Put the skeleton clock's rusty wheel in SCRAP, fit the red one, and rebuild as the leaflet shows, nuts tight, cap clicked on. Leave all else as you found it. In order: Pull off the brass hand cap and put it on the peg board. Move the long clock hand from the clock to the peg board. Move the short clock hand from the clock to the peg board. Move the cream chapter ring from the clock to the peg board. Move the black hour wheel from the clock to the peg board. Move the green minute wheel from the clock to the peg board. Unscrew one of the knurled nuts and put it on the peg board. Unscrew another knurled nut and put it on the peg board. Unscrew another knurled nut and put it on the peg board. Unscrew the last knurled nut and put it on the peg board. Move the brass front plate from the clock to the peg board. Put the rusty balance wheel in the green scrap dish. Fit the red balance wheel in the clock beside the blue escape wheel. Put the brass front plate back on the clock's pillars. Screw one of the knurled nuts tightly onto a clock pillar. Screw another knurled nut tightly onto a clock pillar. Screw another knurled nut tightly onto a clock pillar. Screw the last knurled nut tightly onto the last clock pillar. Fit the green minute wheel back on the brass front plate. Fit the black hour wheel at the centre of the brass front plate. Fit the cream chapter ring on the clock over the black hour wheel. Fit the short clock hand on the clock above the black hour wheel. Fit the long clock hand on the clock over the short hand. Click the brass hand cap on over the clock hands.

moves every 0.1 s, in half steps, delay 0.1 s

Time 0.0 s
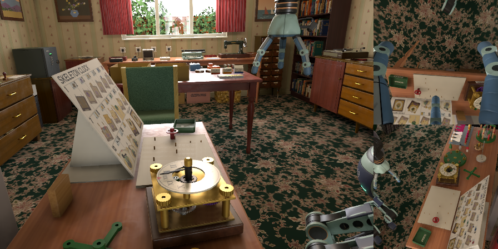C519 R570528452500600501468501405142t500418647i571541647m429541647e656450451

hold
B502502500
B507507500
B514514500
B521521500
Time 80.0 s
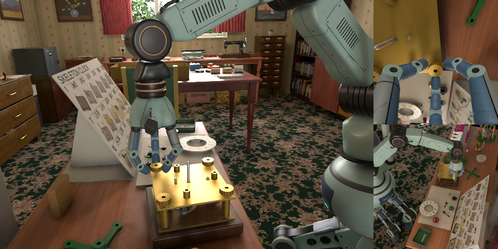C519 R483567376500600500413500549030t500477647i520512647m480512647e559477409

R500500500500612500500
R500500500499610498500
R500500500499610498500
R500500500500610500500
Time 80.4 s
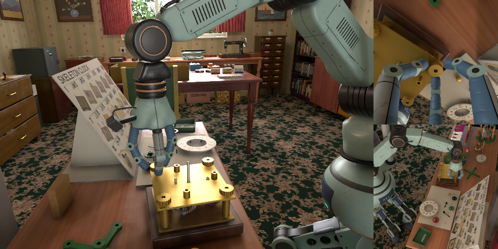C519 R483567376500600500478500598030t500477647i520512647m480512647e559477409

R500500500500612500500
R500500500500610500500
R500500500501604497500
R500500500501564497500
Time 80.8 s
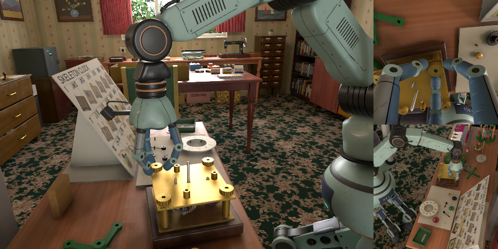C519 R483567377500600500557501582030t500477647i520512647m480512647e559476410

R500500500500522500500
R500500500
hold
Rt500506500i494496500m505497500
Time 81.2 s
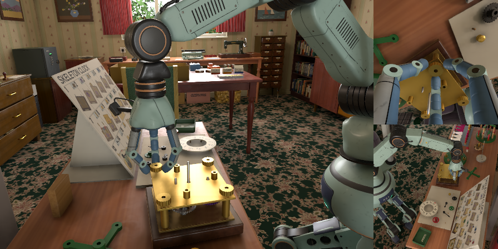C519 R483567377500600500578500562030t500477647i520512647m480512647e559477409

R500502500500496500500
R500502500500486500500t500506499i494496499m506497499
R500502500501448502500t500503500i499499499m502499499
R500500500501410502500t500505498i492495496m508496496
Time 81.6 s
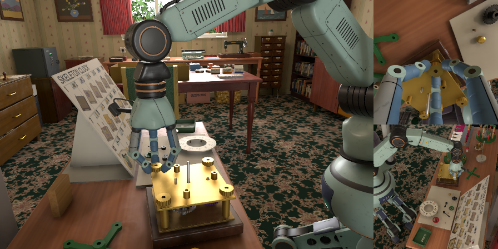C519 R483567377500600500575500566022t500482647i516510648m483509647e559477409

R500500500500392500500t500510495i486491492m514493492
R500500500500388500500t500514493i481489489m518490490
R500500500500388500500i482489490
R500500500500388500500
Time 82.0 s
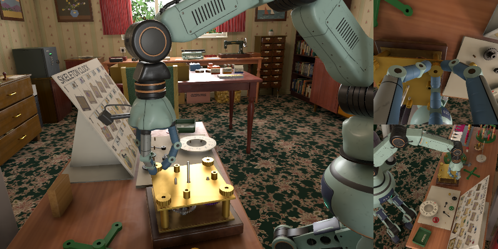C519 R483568376500600500512500599019t500483646i515509647m484509646e559477409

R500500500500390500500
R500498500498390501500
R500498500498388501500
R501500502501388502500
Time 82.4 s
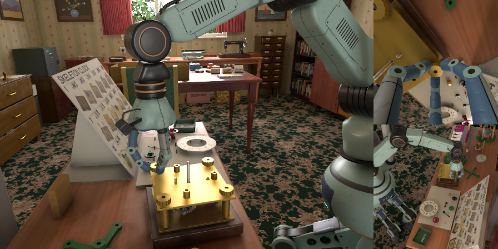C519 R483568376500600500434500576019t500483646i515508647m484508646e559477409

R501500502501388502500
R500498500500388500500
R498498501500388500500
R498500501500390500500
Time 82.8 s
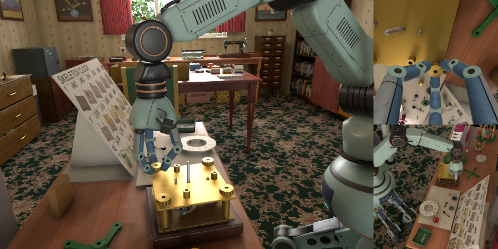C519 R483567376500600500400500501019t500483646i515508647m484508646e559477409

R498500501500388500500i483491491m518492491
R498498501500388500500
R498498501499390503500
R498500501499388503500
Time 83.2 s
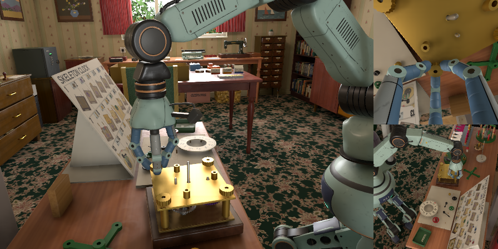C519 R483567376501600500431500427019t500483646i515508647m484509646e559477409

R498500501501388502500
R497500499500388500500
R497498499500388500500
R497498499501388502500
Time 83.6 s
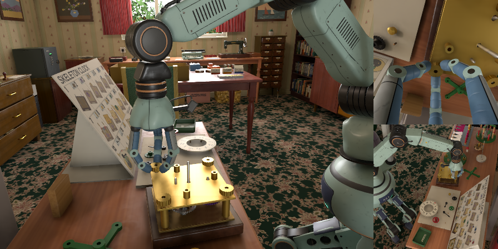C519 R483567377500600500507500400019t500483646i515508647m485509646e559477409

R499498498501388502500
R499498498498390501500
R499496498498388501500
R499496498501386502500
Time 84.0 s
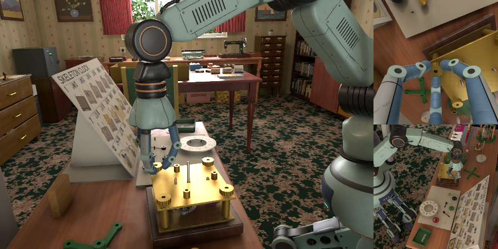C519 R483567377500600500578500438019t500483646i515508647m485509647e559477409

R499496498501388502500
R499494498500398500500
R499494498498436501500
hold
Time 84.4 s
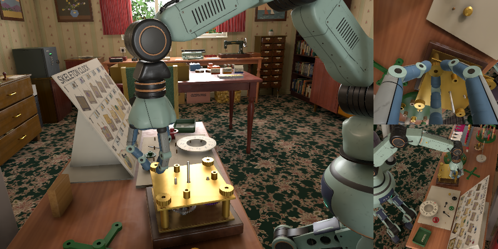C519 R483567377500600500599500515019t500483646i515509647m485509647e559477409

Rt500512494i481491489
R502494499500500500500
hold
Rt500509496i486493493m513493493
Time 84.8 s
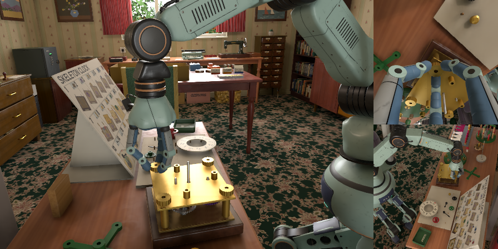C519 R483567377500600500597500526019t500483646i515509647m484509647e559477409

R502498499500504500500t500503499i495497498m505498498
R502500499500506500500t500499500i501500500m499501500
R499500498500508500500t500497500i503502500m497502500
R499500498500516500500t500496500i504503500m496503500
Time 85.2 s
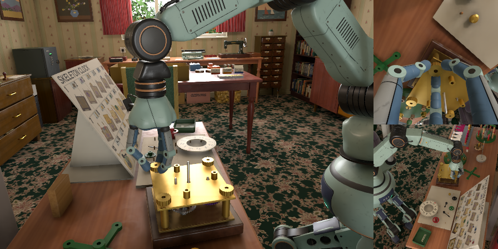C519 R483567377500600500597500523022t500481647i517510648m483510647e559477409

R500500500500552500500t500495500i504503499m496502500
R501500502500590500500t500497500i502502499m498501500
R501500502500610500500i501500500
R500500500499612498500i500499500
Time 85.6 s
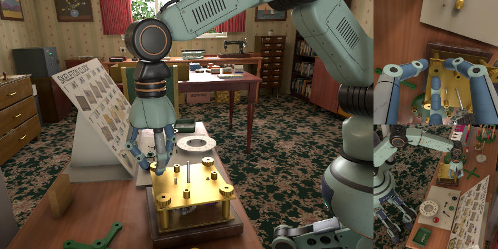C519 R483567377500600500597500476031t500477647i521512647m480512647e559477409

R500500500499612498500
R500502500500614500500
R500500500502614499500
R500500500499610498500
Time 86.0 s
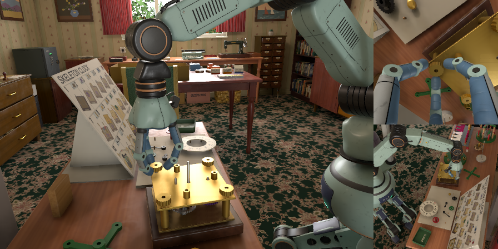C519 R483567377499600500547500412031t500477647i521512647m480512647e559476410

R500500500499612498500
R500500500500614500500
R500500500500614500500
R500500500499612498500
